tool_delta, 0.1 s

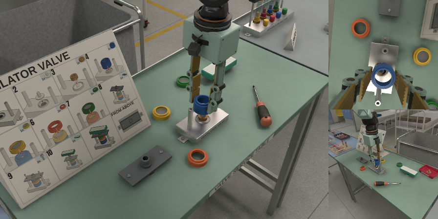R 112 637 776, -1 100 1, -70 -2 71, 54. Camera 736, 0 66 75, 100 0 0

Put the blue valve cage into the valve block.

R500496504502500500490
